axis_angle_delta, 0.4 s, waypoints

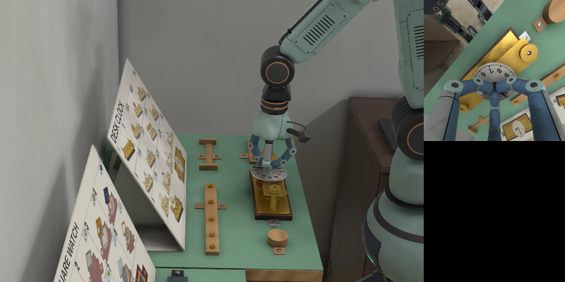R 286 -24 882, 0 0 -100, 96 27 0, 6, tips 0 -10 133, 10 6 133, -9 6 133. Base. Camera 470 1387 1687, -3 -89 -46, -100 2 4

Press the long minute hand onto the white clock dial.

position: 0.0 0.0 -0.2; gripper: 0.9; thumb: 0.0 1.8 -1.5; index: -2.3 -1.3 -2.3; middle: 2.2 -1.4 -2.3
base: 0.0 0.0 0.0
